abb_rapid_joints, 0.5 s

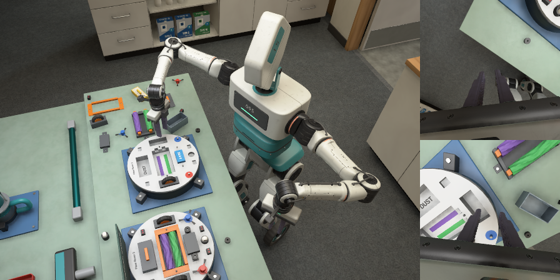R joints 112 72 -112 116 -84 86 -71, 393 -343 126, 0 1 -100, -92 -40 -1, 44. L joints 113 78 -97 110 100 -103 52, 382 399 208, 0 0 -100, 32 -95 0, 25. Torso joints 363. Base. Camera 948 705 1440, -41 -50 -77, -77 64 -1
T_ROB_R: MoveAbsJ [111.9,72.4,-112.0,115.7,-84.2,85.7,-71.4], vmax, fine, tool0;
T_ROB_R: g_MoveTo 44.3;
T_ROB_L: MoveAbsJ [112.9,78.4,-97.2,110.4,99.9,-102.7,51.8], vmax, fine, tool0;
T_ROB_L: g_MoveTo 25.2;
Set_torso [363.4];
Set_base [0.0,0.0,0.0];

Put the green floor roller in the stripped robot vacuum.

T_ROB_R: MoveAbsJ [109.1,86.3,-111.0,104.9,-89.5,87.7,-60.3], vmax, fine, tool0;
T_ROB_L: MoveAbsJ [112.9,78.3,-97.2,110.4,99.8,-102.7,51.8], vmax, fine, tool0;
Set_base [-0.2,0.0,0.0];
